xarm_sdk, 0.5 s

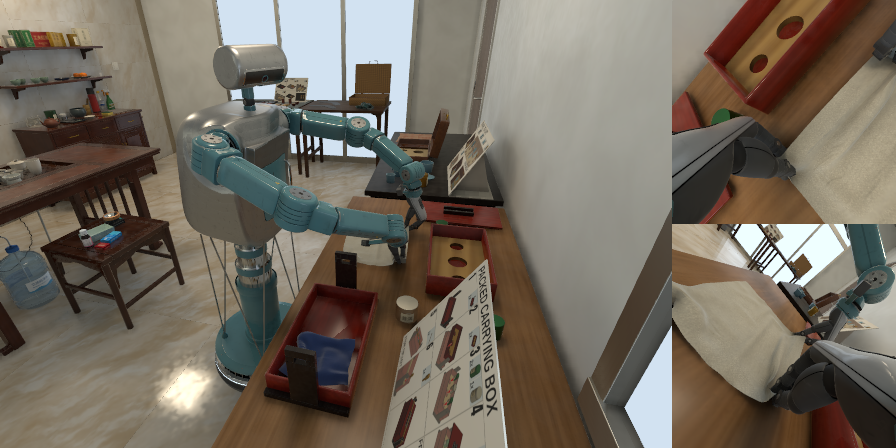R 587 -62 23, 13 13 -98, 1 99 13, 0, tips 12 40 125, 21 46 124, 3 47 125. L 589 150 24, -50 4 -87, -86 7 50, 0, tips 15 -46 125, 24 -51 126, 4 -47 125. Base. Camera 661 -1033 664, -25 85 -47, 96 27 -3
right.set_servo_cartesian([586.7, -62.5, 22.7, 172.5, 7.4, 178.6])
right.set_gripper_position(0)
right.move_thumb(11.8, 39.7, 124.7)
right.move_index(21.0, 45.5, 124.0)
right.move_middle(2.7, 47.4, 125.2)
left.set_servo_cartesian([588.8, 150.2, 23.6, 150.0, -0.2, -94.8])
left.set_gripper_position(0)
left.move_thumb(14.8, -46.1, 124.8)
left.move_index(24.4, -51.1, 126.0)
left.move_middle(4.1, -46.7, 125.2)
base.move(0.0, 0.0, 0.0)

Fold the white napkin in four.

right.set_servo_cartesian([586.7, -62.6, 22.8, 172.5, 7.4, 178.6])
right.set_gripper_position(249)
right.move_thumb(14.7, 25.1, 123.8)
right.move_index(20.6, 68.4, 124.7)
right.move_middle(4.1, 66.8, 124.7)
left.set_servo_cartesian([588.8, 150.8, 23.8, 150.0, -0.1, -94.8])
left.set_gripper_position(256)
left.move_thumb(15.6, -25.1, 124.3)
left.move_index(20.9, -68.3, 125.7)
left.move_middle(4.0, -67.5, 125.0)
base.move(0.2, -0.1, 0.0)
